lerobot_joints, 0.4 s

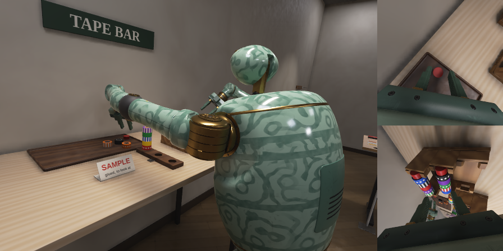R joints 102 53 -63 72 -94 94 60, 664 -286 156, 30 67 -68, -83 -17 -53, 52. L joints 113 17 -94 31 -90 84 -68, 778 178 73, 29 -40 -87, -82 -58 -1, 41. Torso joints 169. Base. Camera -224 604 345, 74 -63 -22, -63 -77 8
{"right_j1.pos": 102.2, "right_j2.pos": 53.0, "right_j3.pos": -62.7, "right_j4.pos": 72.5, "right_j5.pos": -94.3, "right_j6.pos": 93.9, "right_j7.pos": 59.5, "right_grip.pos": 47, "left_j1.pos": 113.1, "left_j2.pos": 16.9, "left_j3.pos": -94.0, "left_j4.pos": 31.3, "left_j5.pos": -90.3, "left_j6.pos": 84.4, "left_j7.pos": -67.6, "left_grip.pos": 37, "t1.pos": 168.6, "forward.pos": 0.0, "left.pos": 0.0, "turn_left.pos": 0.0}

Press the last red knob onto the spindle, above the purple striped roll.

{"right_j1.pos": 102.2, "right_j2.pos": 53.0, "right_j3.pos": -62.7, "right_j4.pos": 72.5, "right_j5.pos": -94.3, "right_j6.pos": 94.0, "right_j7.pos": 59.5, "right_grip.pos": 47, "left_j1.pos": 110.3, "left_j2.pos": 15.7, "left_j3.pos": -93.4, "left_j4.pos": 29.3, "left_j5.pos": -89.9, "left_j6.pos": 82.3, "left_j7.pos": -68.8, "left_grip.pos": 37, "t1.pos": 168.6, "forward.pos": 0.0, "left.pos": 0.0, "turn_left.pos": 0.0}
